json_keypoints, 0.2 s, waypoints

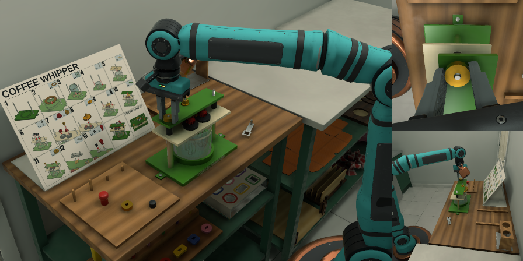R 504 427 193, 0 0 -100, 90 44 0, 29. Base. Camera -349 950 847, 66 -48 -58, -58 -81 0
{"arm": {"points": [503.4, 427.0, 312.9, 481.5, 416.4, 192.9, 525.6, 437.7, 193.0]}, "base": [0.0, 0.0, 0.000]}

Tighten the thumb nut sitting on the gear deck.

{"arm": {"points": [503.5, 426.8, 314.5, 485.0, 430.1, 194.5, 522.2, 423.0, 194.6]}, "base": [-0.1, 0.0, 0.000]}
